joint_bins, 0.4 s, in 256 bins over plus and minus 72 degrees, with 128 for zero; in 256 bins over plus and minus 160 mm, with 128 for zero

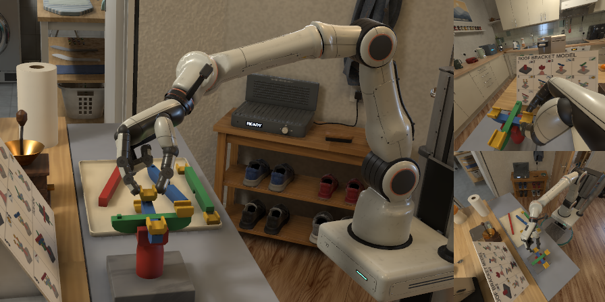R joints 6 13 92 40 46 -24, 748 111 184, 12 67 -73, 98 -17 1, 13, tips 21 43 176, 21 91 178, 9 64 89, -15 61 79, -31 60 72. Torso joints 405. Base. Camera 1127 1222 709, -41 -84 -35, -91 41 7

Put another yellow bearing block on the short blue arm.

129 129 128 130 129 123 0 128 128 128 128 128 128 128 128 128 128 128 128 128 128 128 128 128 128 128
